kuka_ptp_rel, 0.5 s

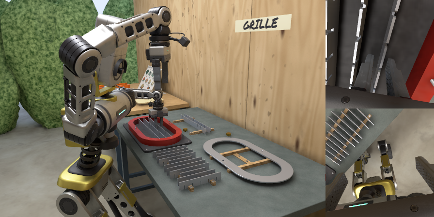R joints 160 28 -115 88 -31 107 -125, 315 -131 423, 0 0 -100, 0 -100 0, 110. L joints 95 133 -100 128 -97 87 120, 149 494 34, 0 0 -100, 83 55 0, 21. Torso joints 346. Base. Camera 495 -958 569, -21 94 -27, 98 20 -4

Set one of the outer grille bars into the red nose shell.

L: PTP_REL {A1 -0.49, A2 -0.69, A3 4.44, A4 -0.28, A5 2.85, A6 2.97, A7 0.08}
